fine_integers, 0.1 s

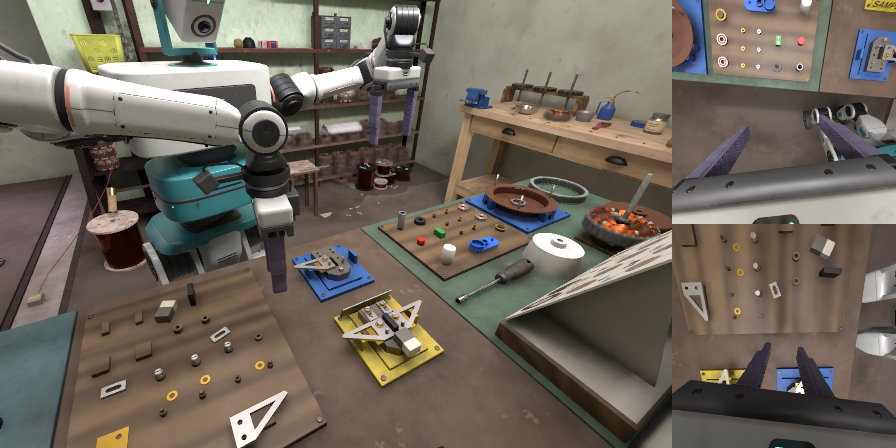R 454 -67 79, 0 0 -100, -92 39 0, 48. L 316 401 219, 0 0 -100, 0 -100 0, 128. Base. Camera 832 -282 444, -62 59 -52, 68 74 2
45377,-6685,7881,-17339,26155,14,4767,31551,40059,21885,31408,3,-2,12800,0,0,0

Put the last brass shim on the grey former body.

46228,-10900,7983,-11889,29028,4,4767,31544,40073,21872,31415,3,-4,12800,-12,-2,-1
